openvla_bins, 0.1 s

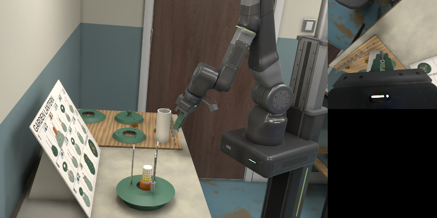R 52 61 1481, -40 79 46, -45 26 -85, 12. Base. Camera 1478, 9 -94 -34

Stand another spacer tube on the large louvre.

126 126 106 129 118 125 16 128 128 128
